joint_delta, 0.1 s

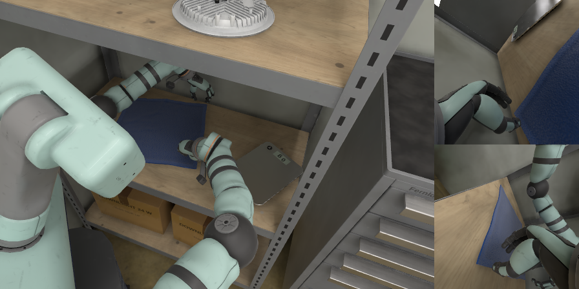R joints 121 6 -96 57 -55 36 92, 534 281 48, 28 29 -91, -57 82 9, 30, tips 13 18 105, 18 60 105, 3 61 106. L joints 52 58 17 67 89 -92 -21, 669 529 50, 8 15 -98, -87 50 1, 30, tips 13 -18 105, 18 -61 105, 4 -61 105. Torso joints 26. Camera 325 -264 752, 32 59 -74, 91 -42 6

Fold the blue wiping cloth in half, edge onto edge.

R494496498492507490517500t500500501i500501500 L500498499497498502497500t500500500i500499500m500500500 T501
